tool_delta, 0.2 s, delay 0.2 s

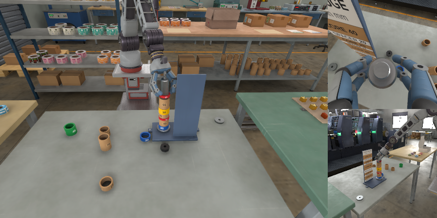R 16 401 709, 24 79 -57, -92 -1 -40, 45, tips 18 -31 146, 18 30 147, -18 32 147, -18 -32 147. Base. Camera 1368, 1 57 82, 100 -2 0

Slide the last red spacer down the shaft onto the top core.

R495500507500500500524t500487500i500512500m500502499r500497499 B500500500
